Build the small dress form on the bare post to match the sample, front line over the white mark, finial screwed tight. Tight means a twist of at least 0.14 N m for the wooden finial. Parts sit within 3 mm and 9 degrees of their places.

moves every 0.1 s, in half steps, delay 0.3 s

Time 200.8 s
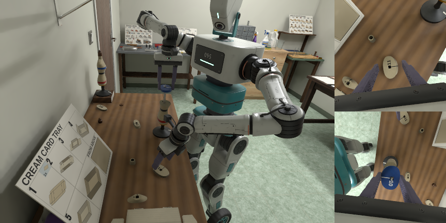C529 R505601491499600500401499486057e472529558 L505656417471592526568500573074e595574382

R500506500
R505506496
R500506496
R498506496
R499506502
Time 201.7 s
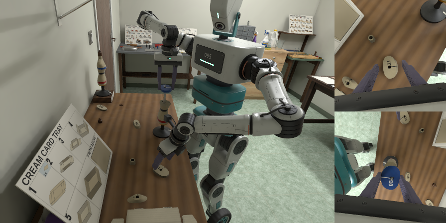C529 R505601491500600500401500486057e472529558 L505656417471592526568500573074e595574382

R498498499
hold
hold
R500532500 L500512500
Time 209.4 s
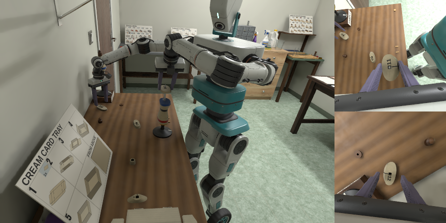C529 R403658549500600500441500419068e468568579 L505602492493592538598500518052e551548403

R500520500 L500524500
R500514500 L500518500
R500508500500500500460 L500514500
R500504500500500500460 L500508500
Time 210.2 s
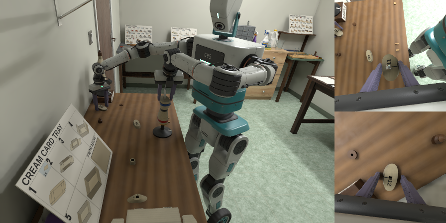C529 R403667549500600500441500419068e468573576 L505615492493592538598500518052e550554403

R500500500500500500490
R500500500500500500490
R500500500500500500490
hold
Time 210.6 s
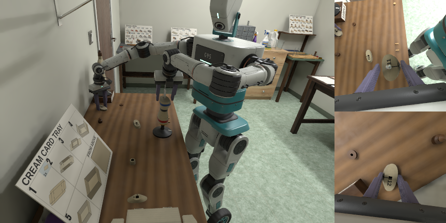C529 R403667549500600500441500419046e468573576 L505616492493592539598500518071e550555403

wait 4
R503472499500504500500 L505486475
R508442498500508500500 L510474448500496500500
R527422490500512500500e506446545 L506476420499478502500
R548420482500516500500e511442555 L499488404500460500500
R564426478498518499500 L491508397500454500500
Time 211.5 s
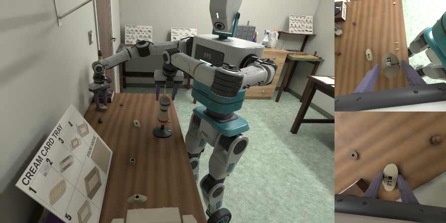C529 R403663549500600500439500421046e468572577 L505613488493592539598500519071e551554401

R575434475499518497500 L482526397498456499500
R583440470499518497500 L478536399499460497500
R586444469501516498500 L477540401500462500479
R586446469501514498500 L477544401499462502500e552512479
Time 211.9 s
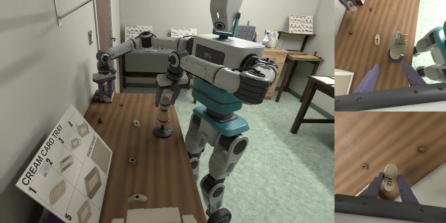C529 R414646545499600500430499428046e470560589 L504613468482592535589500545071e566553390

R586446469499514497500e513480522 L477542401498464499500
R586448469500516496500e512478519 L476542400498464499500
R586448469500516496500e509480512 L477544401500464500500
R588448469499514497500e505482503 L477544401499464502500
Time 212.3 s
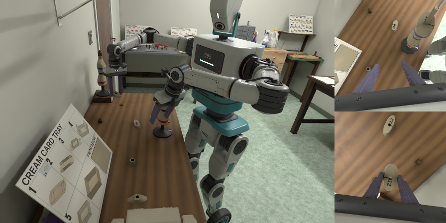C529 R430635538498600500423499436046e475555598 L500621449474592530575500567071e578557385

R588446469501514498500 L477540401497464501500
R586446469501516498500 L477540401497464501500
R585446467499516497500 L478542399500464500500
R587446468499514497500 L478542399500462500500
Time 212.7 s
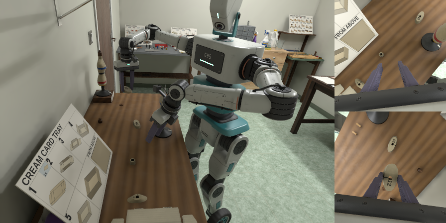C529 R449624531499600500416499445046e477551601 L494630427467592522554499584050e585560382

R587446468501514498500 L480542400497462501500
R586446469501514498500 L479544402497462501500
R587446468499516497500e495456465 L480548404499460502500
R585446467499516497500e498450457 L483550418499458502500
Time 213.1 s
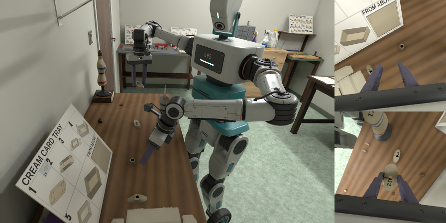C529 R470610524499600500410499456046e477546599 L488640402463592510525499597050e586564382

R583446466499516497500e500448453 L488548437499460502500
R578452467499516497500 L492540463500468500500
R567460465499516497500 L496526484498478499500
R550472467499516497500 L498514496497488501500
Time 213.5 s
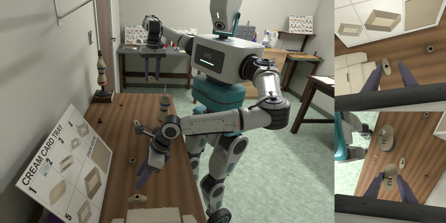C529 R488599516499600500405499467046e476537592 L484651383461592499495499600050e584568383

R531484472501516498500
R515492483
hold
R500500500498500499500
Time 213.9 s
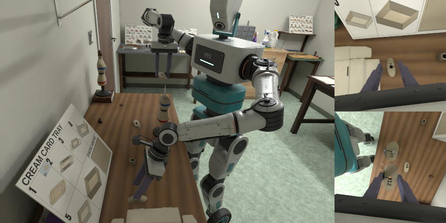C529 R500591509499600500402499479046e476527581 L483656379462592492481500598050e581571384

hold
R499500497
R503500483
R506500466
